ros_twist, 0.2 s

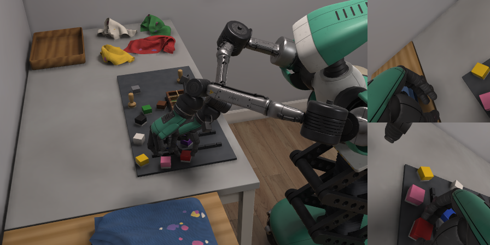R 625 -1 841, 1 -1 -100, 90 -44 1, 29, tips 15 23 125, 24 67 126, 6 68 126, -10 40 66, -21 40 59. L 705 97 942, 0 1 -100, -100 1 0, 15, tips 15 -32 125, 24 -62 126, 6 -62 125, -10 -40 66, -21 -39 59. Base. Camera 860 1093 1721, -17 -81 -56, -97 24 -4

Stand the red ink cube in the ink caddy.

right_twist: {linear: {x: 0.000, y: -0.004, z: 0.054}, angular: {x: 0.00, y: 0.00, z: 0.00}}
right_gripper: {position: 0.013}
right_thumb: {thumb_x: 0.004, thumb_y: 0.053, thumb_z: -0.009}
right_index: {index_x: -0.004, index_y: -0.021, index_z: -0.004}
right_middle: {middle_x: 0.000, middle_y: -0.020, middle_z: -0.004}
right_ring: {ring_x: 0.000, ring_y: 0.000, ring_z: -0.015}
right_little: {little_x: -0.001, little_y: 0.000, little_z: -0.015}
left_twist: {linear: {x: 0.000, y: 0.000, z: 0.000}, angular: {x: 0.00, y: 0.00, z: 0.00}}
left_gripper: {position: 0.016}
left_thumb: {thumb_x: 0.000, thumb_y: 0.000, thumb_z: 0.000}
left_index: {index_x: 0.000, index_y: 0.000, index_z: 0.000}
left_middle: {middle_x: 0.000, middle_y: 0.000, middle_z: 0.000}
left_ring: {ring_x: 0.000, ring_y: 0.000, ring_z: 0.000}
left_little: {little_x: 0.000, little_y: 0.000, little_z: 0.000}
cmd_vel: {linear: {x: 0.000, y: 0.000}, angular: {z: 0.00}}
